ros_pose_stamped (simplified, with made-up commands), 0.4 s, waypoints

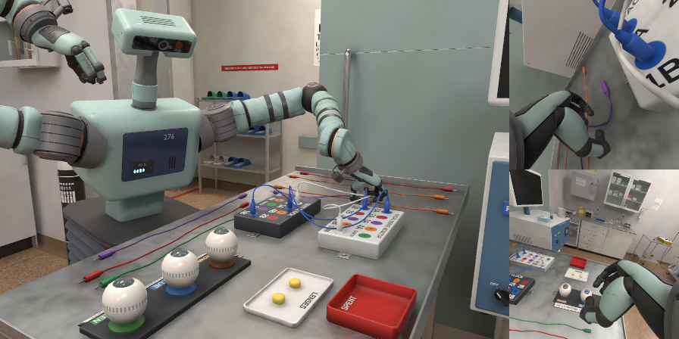R 380 -240 1192, 0 50 -87, 100 0 0, 10, tips 14 23 90, 15 56 91, 5 36 63. L 518 405 878, -24 25 -94, -72 -70 0, 17, tips 14 -19 91, 14 -61 91, 5 -36 61. Base. Camera 1063 -518 1194, -71 67 -21, 69 73 0
right_pose: {position: {x: 0.3799, y: -0.2395, z: 1.1918}, orientation: {x: -0.682, y: -0.683, z: -0.183, w: 0.184}}
right_gripper: {position: 0.0102}
right_thumb: {thumb_x: 0.0141, thumb_y: 0.0232, thumb_z: 0.0903}
right_index: {index_x: 0.0147, index_y: 0.0556, index_z: 0.0914}
right_middle: {middle_x: 0.0052, middle_y: 0.0364, middle_z: 0.0628}
left_pose: {position: {x: 0.5182, y: 0.4053, z: 0.8776}, orientation: {x: -0.906, y: 0.384, z: 0.163, w: 0.069}}
left_gripper: {position: 0.0171}
left_thumb: {thumb_x: 0.0138, thumb_y: -0.0190, thumb_z: 0.0906}
left_index: {index_x: 0.0139, index_y: -0.0610, index_z: 0.0914}
left_middle: {middle_x: 0.0055, middle_y: -0.0364, middle_z: 0.0611}
base: {forward: 0.0000, left: 0.0000, turn_left: 0.000}

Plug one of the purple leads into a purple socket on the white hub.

right_pose: {position: {x: 0.3799, y: -0.2394, z: 1.1918}, orientation: {x: -0.682, y: -0.683, z: -0.183, w: 0.184}}
right_gripper: {position: 0.0101}
right_thumb: {thumb_x: 0.0140, thumb_y: 0.0232, thumb_z: 0.0903}
right_index: {index_x: 0.0145, index_y: 0.0557, index_z: 0.0917}
right_middle: {middle_x: 0.0054, middle_y: 0.0365, middle_z: 0.0625}
left_pose: {position: {x: 0.5180, y: 0.4053, z: 0.8804}, orientation: {x: -0.906, y: 0.383, z: 0.164, w: 0.070}}
left_gripper: {position: 0.0222}
left_thumb: {thumb_x: 0.0131, thumb_y: -0.0148, thumb_z: 0.0908}
left_index: {index_x: 0.0129, index_y: -0.0639, index_z: 0.0911}
left_middle: {middle_x: 0.0056, middle_y: -0.0362, middle_z: 0.0621}
base: {forward: 0.0000, left: -0.0001, turn_left: 0.000}
